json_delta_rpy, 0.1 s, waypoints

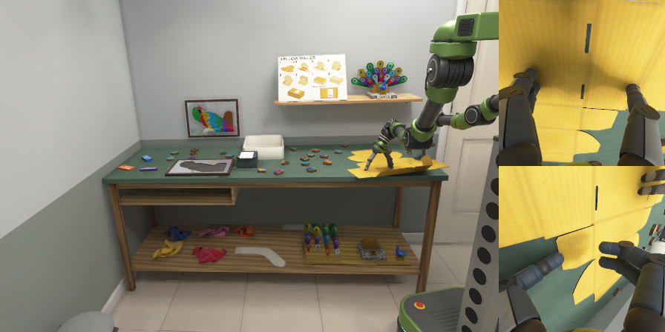R 707 -139 22, 4 63 -77, -6 77 63, 46, tips 0 -33 129, 12 30 130, -12 30 130. L 619 124 16, 3 -2 -100, 0 100 -2, 126, tips 0 77 145, 12 -73 147, -12 -72 147. Base. Camera -1052 1170 703, 93 -17 -33, -20 -98 -4

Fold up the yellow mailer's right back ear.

{"right": {"position": {"x": 1.3, "y": 8.8, "z": 13.3}, "rotation": {"roll": -1.2, "pitch": 0.3, "yaw": 0.3}, "grip": 0.35, "thumb": {"thumb_x": 0.0, "thumb_y": 1.6, "thumb_z": 0.1}, "index": {"index_x": 0.0, "index_y": -0.4, "index_z": -0.4}, "middle": {"middle_x": 0.0, "middle_y": -0.4, "middle_z": -0.4}}, "left": {"position": {"x": -2.7, "y": 1.6, "z": -17.5}, "rotation": {"roll": 0.7, "pitch": 0.2, "yaw": -0.8}, "grip": 0.93, "thumb": {"thumb_x": 0.0, "thumb_y": -17.5, "thumb_z": 6.0}, "index": {"index_x": 0.0, "index_y": 30.8, "index_z": 6.0}, "middle": {"middle_x": 0.0, "middle_y": 1.4, "middle_z": 0.5}}, "base": {"forward": 0.0, "left": 0.2, "turn_left": 0.0}}
